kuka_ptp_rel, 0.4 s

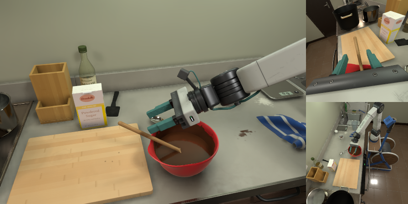R joints -48 7 124 106 31 55, 564 494 179, 13 88 -45, 99 -15 -1, 56. Camera 94 589 578, 80 -17 -57, -21 -98 -1

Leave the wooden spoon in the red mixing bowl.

PTP_REL {A1 -1.55, A2 -4.95, A3 -8.14, A4 -46.99, A5 -0.78, A6 48.28}
GRIP(70.1)
